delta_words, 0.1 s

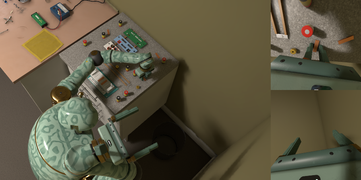R 55 762 261, 89 -10 45, 46 2 -89, 110. L 111 1496 840, 1 100 1, 81 -1 59, 21. Base. Camera 1508, 4 89 45, 100 -4 0

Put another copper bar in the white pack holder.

R right 1 away 1 tipaway 0 L down 3 away 1 tipaway 0 open 1 B500500500
